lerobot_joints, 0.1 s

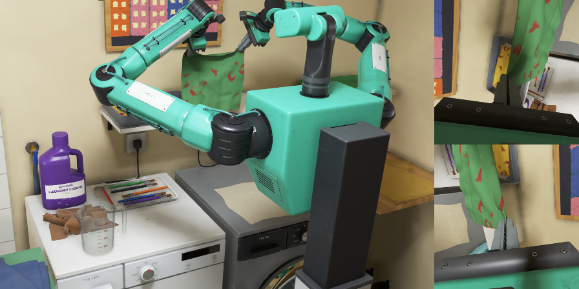R joints 122 38 -88 106 86 -79 -22, 613 -108 610, 64 18 -74, 76 0 66, 2. L joints 101 33 -62 107 72 -97 -25, 613 104 605, 66 -17 -73, -74 1 -67, 2. Torso joints 791. Base. Camera -997 898 991, 80 -46 -38, -48 -88 5
{"right_j1.pos": 122.1, "right_j2.pos": 38.2, "right_j3.pos": -88.2, "right_j4.pos": 106.4, "right_j5.pos": 86.0, "right_j6.pos": -78.6, "right_j7.pos": -22.3, "right_grip.pos": 2, "left_j1.pos": 101.0, "left_j2.pos": 33.3, "left_j3.pos": -62.0, "left_j4.pos": 107.3, "left_j5.pos": 71.9, "left_j6.pos": -96.8, "left_j7.pos": -25.0, "left_grip.pos": 2, "t1.pos": 791.0, "forward.pos": 0.0, "left.pos": 0.0, "turn_left.pos": 0.0}

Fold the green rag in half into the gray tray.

{"right_j1.pos": 122.3, "right_j2.pos": 33.5, "right_j3.pos": -88.2, "right_j4.pos": 103.4, "right_j5.pos": 85.1, "right_j6.pos": -78.7, "right_j7.pos": -20.7, "right_grip.pos": 4, "left_j1.pos": 100.7, "left_j2.pos": 36.6, "left_j3.pos": -60.9, "left_j4.pos": 106.5, "left_j5.pos": 72.9, "left_j6.pos": -96.2, "left_j7.pos": -29.0, "left_grip.pos": 0, "t1.pos": 791.0, "forward.pos": 0.0, "left.pos": -0.1, "turn_left.pos": 0.0}
